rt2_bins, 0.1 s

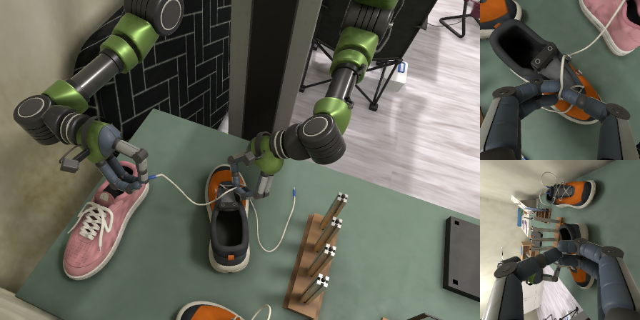R 534 -149 227, 32 81 -49, 16 -55 -82, 0, tips 0 -7 130, 12 5 130, -12 7 131. L 441 14 111, 44 -43 -79, -65 -76 5, 3, tips 0 11 130, 12 -8 129, -12 -10 130. Base. Camera 810 71 790, -55 -8 -83, -22 98 4

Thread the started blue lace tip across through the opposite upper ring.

0 131 126 131 128 128 132 255 128 128 128 128 128 128 128 128 128 128 128 128 128 128 128 236 128 128 128 128 127 129 128 128 128 128 128 128
